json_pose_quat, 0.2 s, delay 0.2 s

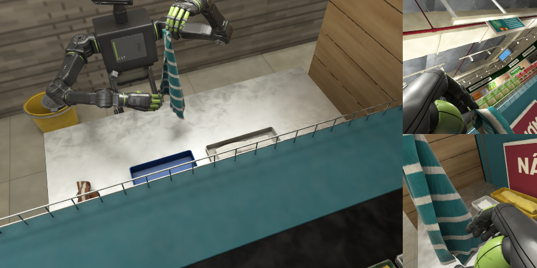R 498 27 1120, -53 63 -57, 70 70 14, 52, tips 15 13 124, 21 80 125, 4 81 125, -12 81 121, -27 83 110. L 487 133 1423, 56 -66 -50, -33 38 -86, 0, tips 13 -45 121, 20 -55 126, 4 -50 123, -12 -48 122, -28 -50 109. Base. Camera 1597 -124 2164, -61 20 -77, 34 94 -2
{"right": {"position": [0.498, 0.027, 1.120], "rotation": [0.404, -0.308, -0.829, -0.232], "gripper": 0.052, "thumb": [0.015, 0.013, 0.124], "index": [0.021, 0.080, 0.125], "middle": [0.004, 0.081, 0.125], "ring": [-0.012, 0.081, 0.121], "little": [-0.027, 0.083, 0.110]}, "left": {"position": [0.487, 0.133, 1.423], "rotation": [0.169, -0.300, 0.813, -0.469], "gripper": 0.000, "thumb": [0.013, -0.045, 0.121], "index": [0.020, -0.055, 0.126], "middle": [0.004, -0.050, 0.123], "ring": [-0.012, -0.048, 0.122], "little": [-0.028, -0.050, 0.109]}, "base": [0.000, 0.000, 0.000]}

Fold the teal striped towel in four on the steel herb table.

{"right": {"position": [0.498, 0.026, 1.120], "little": [-0.027, 0.083, 0.109]}, "left": {"thumb": [0.019, -0.064, 0.112], "index": [0.020, -0.040, 0.119], "middle": [0.004, -0.047, 0.121]}}
